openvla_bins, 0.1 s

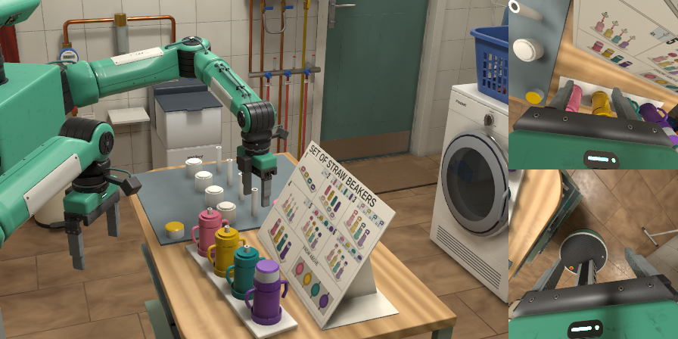R -287 139 1147, -2 91 41, -30 39 -87, 110. L 5 65 1569, 0 91 41, 56 34 -76, 69. Base. Camera 873, 2 -91 -41

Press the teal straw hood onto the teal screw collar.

128 128 128 128 128 128 255 127 122 146 127 126 126 161 128 128 128
